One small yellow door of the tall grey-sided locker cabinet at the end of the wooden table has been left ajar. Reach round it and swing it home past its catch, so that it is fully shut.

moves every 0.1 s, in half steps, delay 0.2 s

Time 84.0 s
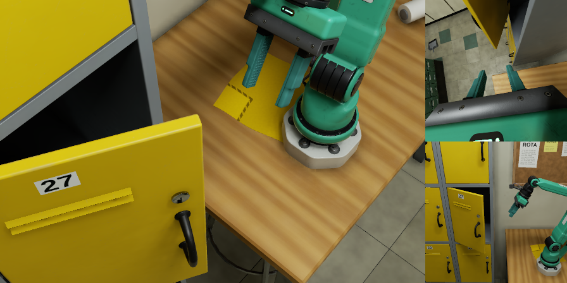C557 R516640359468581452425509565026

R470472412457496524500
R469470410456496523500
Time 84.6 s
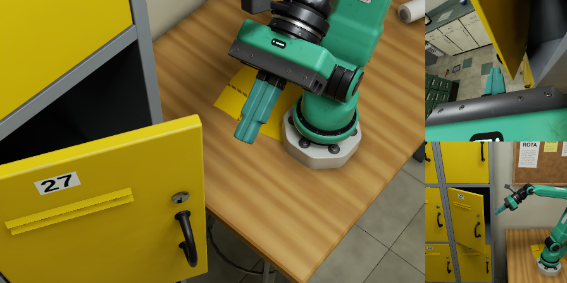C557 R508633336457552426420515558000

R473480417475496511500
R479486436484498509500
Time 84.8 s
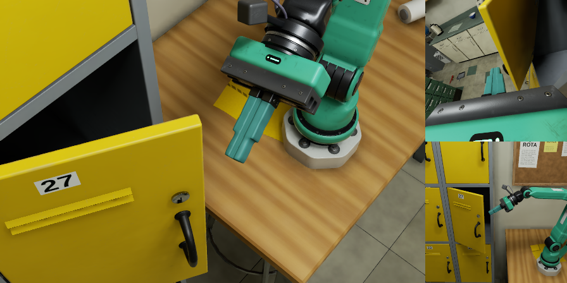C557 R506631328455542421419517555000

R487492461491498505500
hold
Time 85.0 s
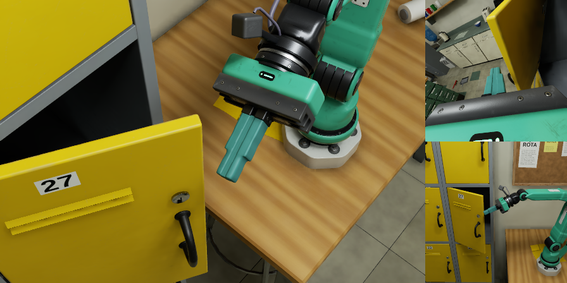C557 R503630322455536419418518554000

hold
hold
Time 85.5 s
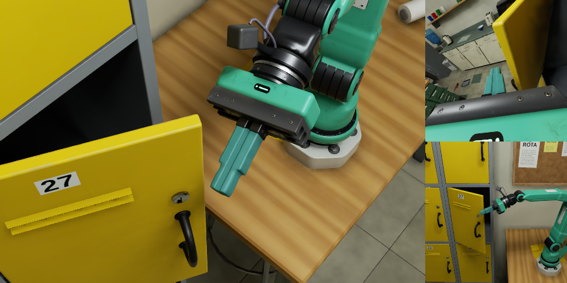C557 R503629320455534418417518553000

R466496543500512500500
R464498556500516500500
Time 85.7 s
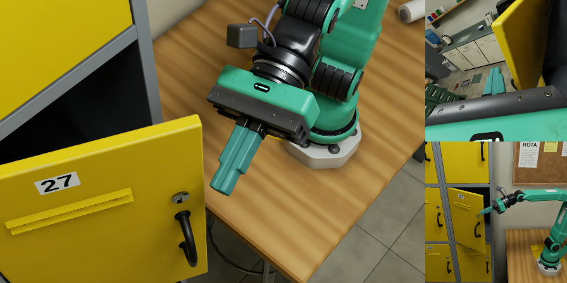C557 R502629321454534418418518554000

R462498566500516500500
R459500568500518500500
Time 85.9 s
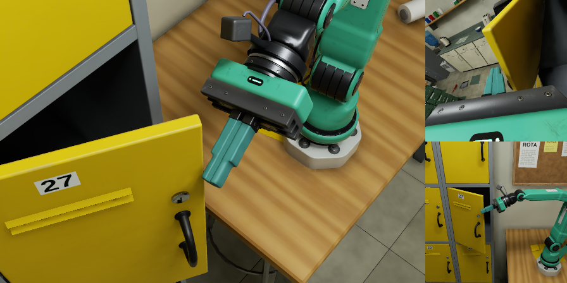C557 R499629325451534420420518557000

R459500568500518500500
R457500567500520500500
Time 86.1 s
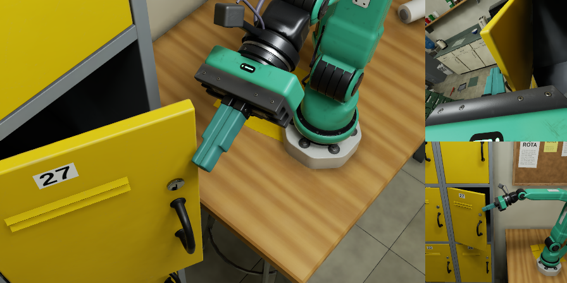C557 R496628330447534422423518561000

R458500558500518500500
R458500553500516500500
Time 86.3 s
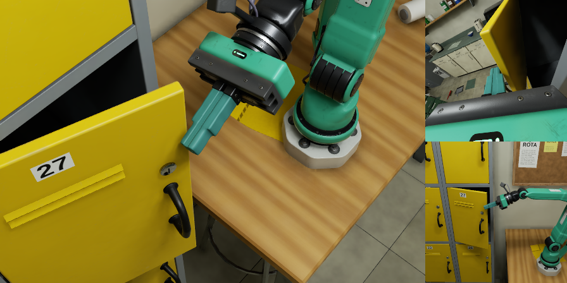C557 R492628336443534425426518565000

R462500544500514500500
R466500538500514500500
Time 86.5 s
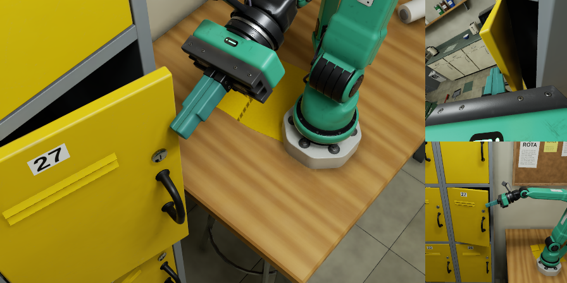C557 R489628341439534428430518569000

R473500529500510500500
R477500523500508500500
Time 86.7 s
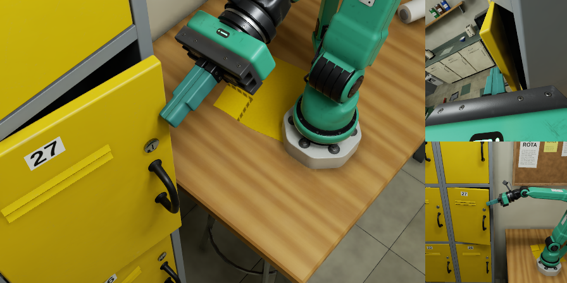C557 R486628344436534431433518572000

R486500515
hold
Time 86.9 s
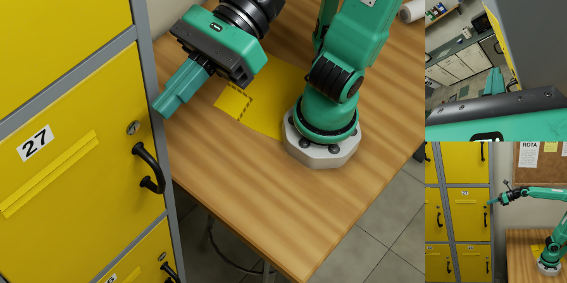C557 R484628347434534433435518574000

hold
R498500501
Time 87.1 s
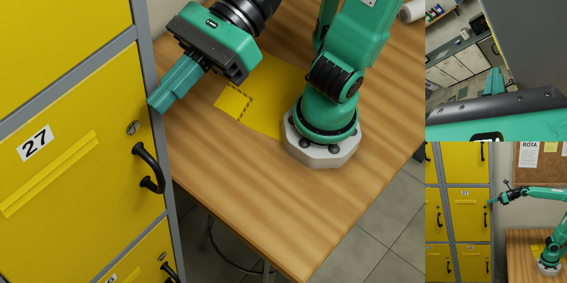C557 R483628348433534434436518574000

R498500501500500500500
hold
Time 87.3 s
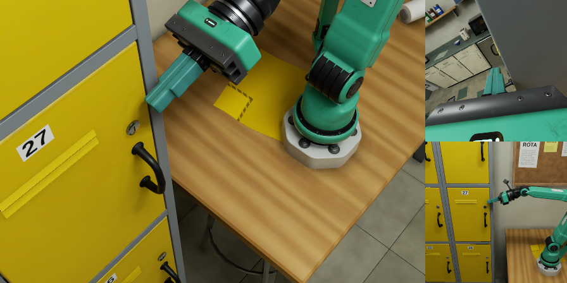C557 R482628348433534434436518575000

R510502499505498496500
R531508499511494491500
R551512498518490481500
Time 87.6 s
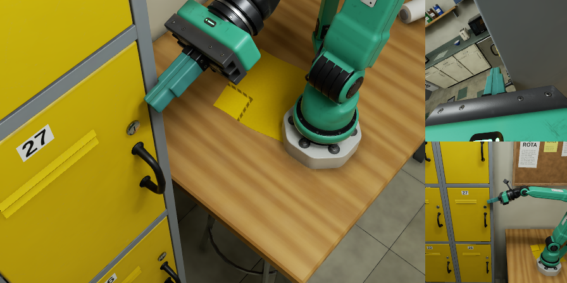C557 R483629348433535434436518575000

R562514498524488476500
R565516499530486474540
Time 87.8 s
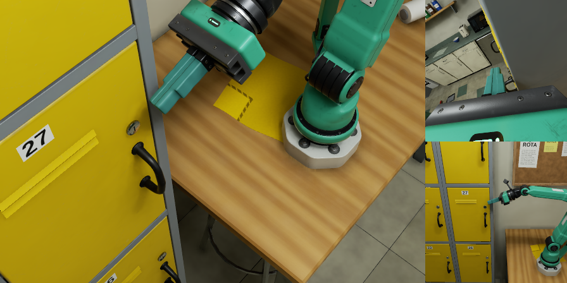C557 R486630348436540434435517574000

R565518501532486472540
R562520507536488471540
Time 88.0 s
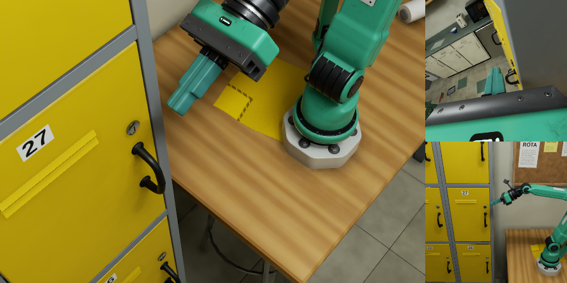C557 R492631348442550436433517573000

R556520512537490470540
R553520515537490470540
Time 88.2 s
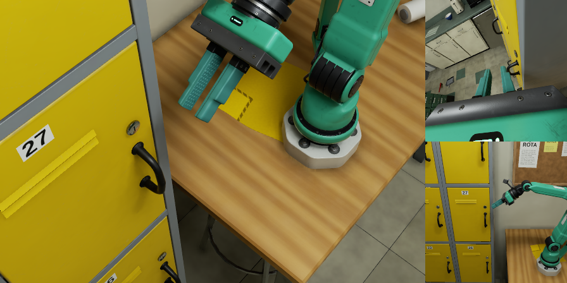C557 R497632348449561439432515572040

R552518513539490471540
R553518509537488473530
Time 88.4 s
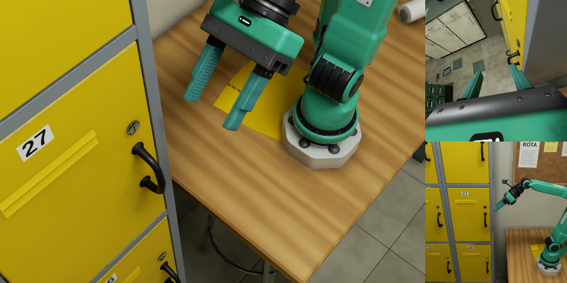C557 R502634350457572445431513571080

R553516506536488474500
R554514503533488477500
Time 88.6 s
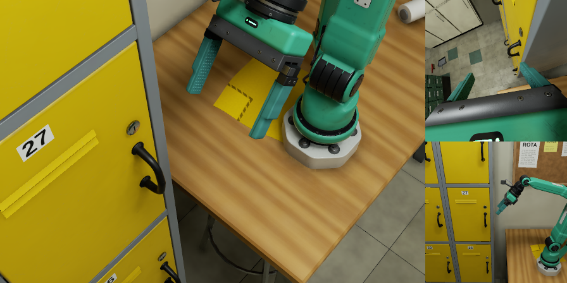C557 R506636351465581452430511570110

R552512502530486479500
R543508500524488485500
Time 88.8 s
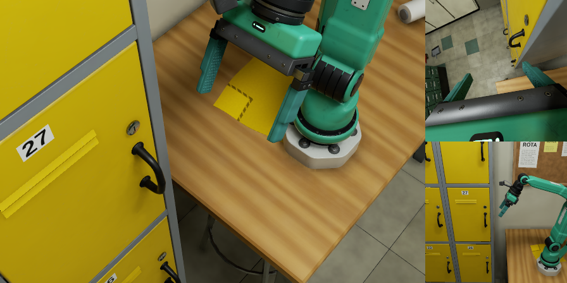C557 R510637351473587460428509569110

hold
R511502498
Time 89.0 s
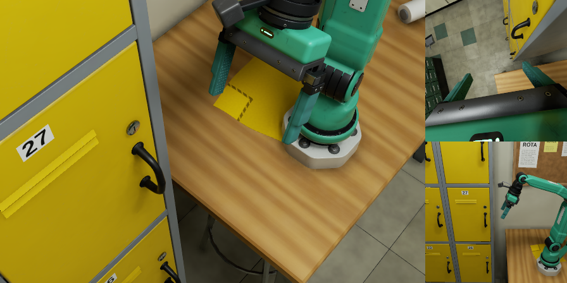C557 R514638351478591466426508567110

hold
hold
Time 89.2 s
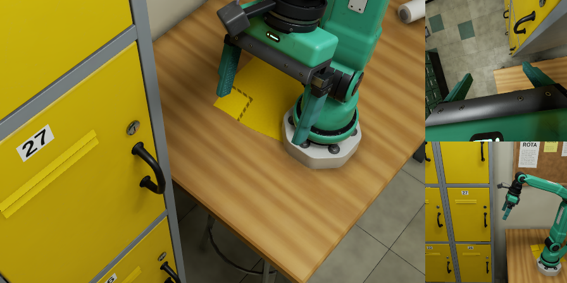C557 R516638351480593468425507566110

hold
hold
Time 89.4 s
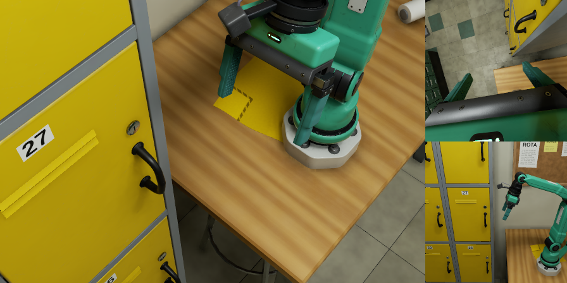C557 R516638351480593468425507566110

hold
hold
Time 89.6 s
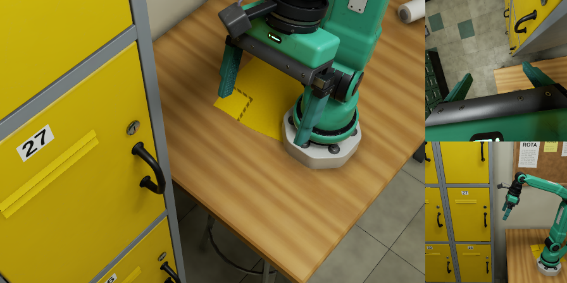C557 R516638351480593468425507566110

hold
hold
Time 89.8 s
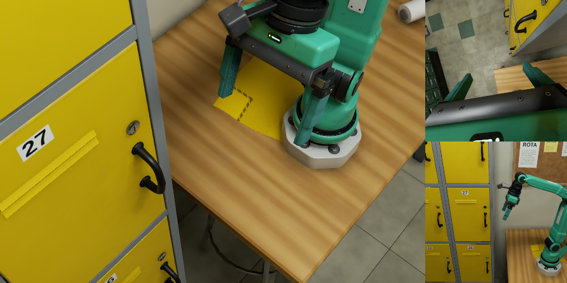C557 R516638351480593468425507566110

hold
hold
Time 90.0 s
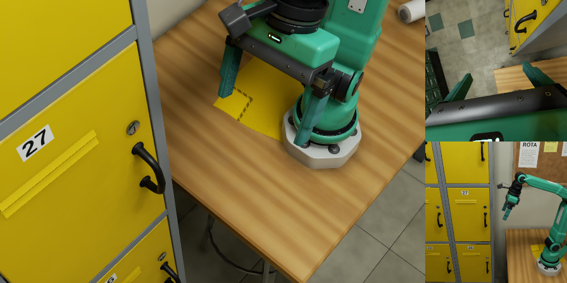C557 R516638351480593468425507566110

done
